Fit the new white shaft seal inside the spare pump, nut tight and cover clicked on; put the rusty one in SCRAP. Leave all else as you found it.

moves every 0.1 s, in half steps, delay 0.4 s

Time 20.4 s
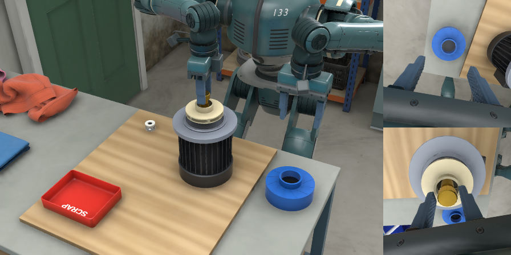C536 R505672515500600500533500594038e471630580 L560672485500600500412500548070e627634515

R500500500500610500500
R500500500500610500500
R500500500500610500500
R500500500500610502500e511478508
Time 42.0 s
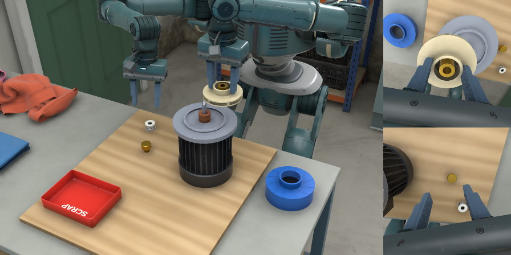C536 R466687536492599486402495520052e438649611 L519663507500600500412500548047e589626519

R590466454479518504500 L589502452e569512499
R586482453479516502500 L580502456e561514501
R575492459484512501500 L566502464e548510503
R559498469487510502500 L552502471
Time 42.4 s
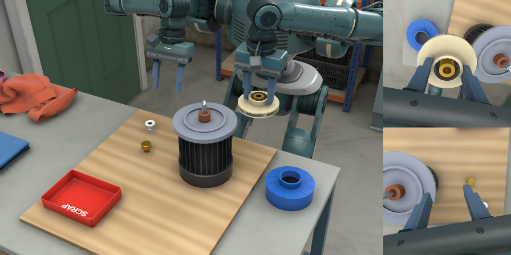C536 R483672527485595473406495535052e445639601 L540665496500600500412500548047e608628516

R539500479492508500500 L536500480
R523500488494504499500 L520500490
R509500494 L507500495
hold
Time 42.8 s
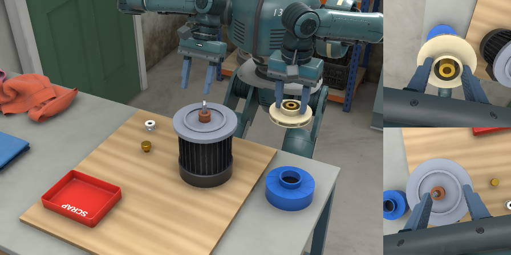C536 R500668518479591463411498546052e457634589 L556665487500600500412500548047e621631516

hold
hold
R498526500
R496552499500500500497
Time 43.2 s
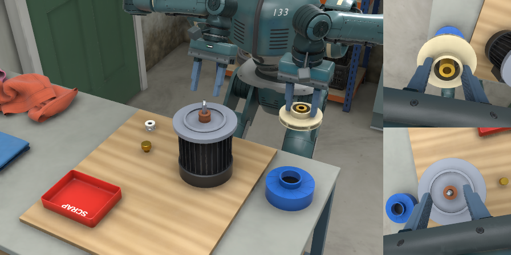C536 R505668515478589460412500548052e462633586 L560665485500600500412500548047e625632516

R496568499
R498568500500500500495
R500554500
R500536500500500500460
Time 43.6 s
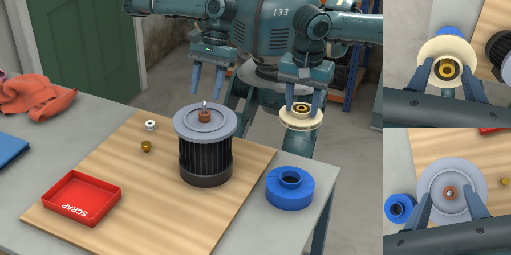C536 R504672515478589460412500548051e461634585 L560665485500600500412500548047e625632516

R500518500500500500460
R500508500500500500465
hold
hold
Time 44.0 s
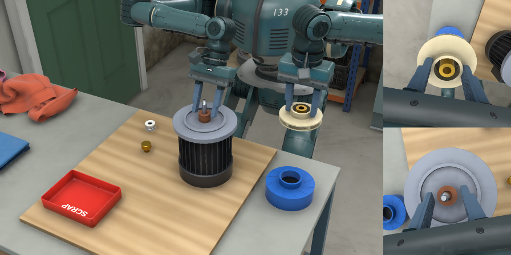C536 R504685515478589460412500548039e459640585 L560665485500600500412500548047e625632516

hold
hold
R498488500
R498468500
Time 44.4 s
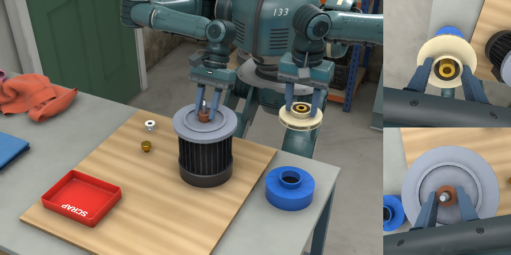C536 R504686515478589460412500548031e459641584 L560665485500600500412500548047e625632516

R498442500
R498418500
R494390499
R482382499
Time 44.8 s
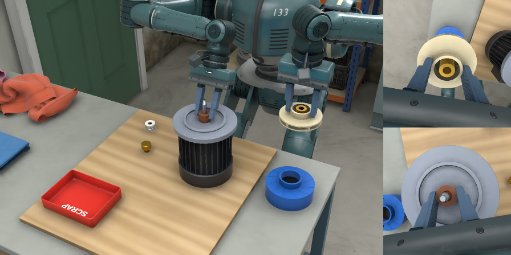C536 R504686515478589461412500548031e459641584 L560666485500600500412500548047e625632516

R445418498
R411482497
R391510493
R392518491 L500500500
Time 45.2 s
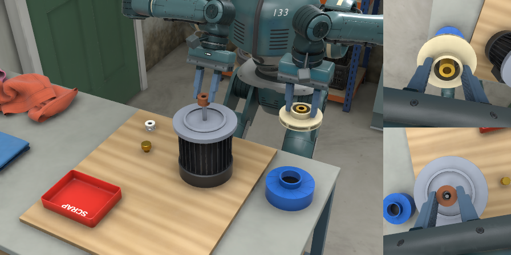C536 R503669514479590461412500548031e461635585 L560665485500600500412500548047e625632516

R394522490
R397530486
R399540483
R404548480
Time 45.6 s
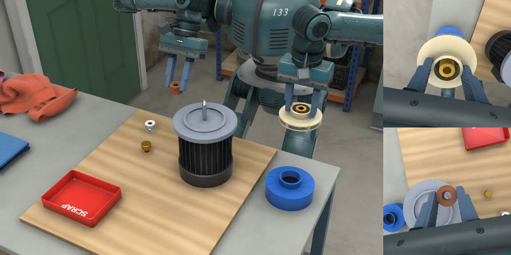C536 R484664514478589460412500548031e454634593 L560665485500600500412500548047e625632516

R411556475
R420562470
R425568467
R429572466
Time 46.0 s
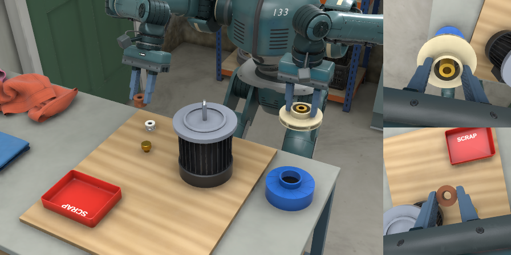C536 R461671511478589461412500548031e446640599 L560665485500600500412500548047e625632516

R431574464
R433576465
R442578464
R451576466
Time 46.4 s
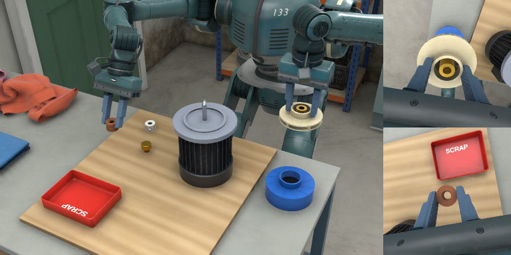C536 R443686504478589461412500548031e444648599 L560665485500600500412500548047e625632516

R469566472
R482554478
R490536486
R496520491
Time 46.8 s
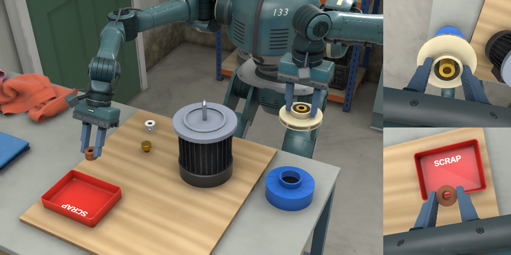C536 R430701498478589461412500548031e447657594 L560665485500600500412500548047e625632516

R499508496
R502502498
hold
hold
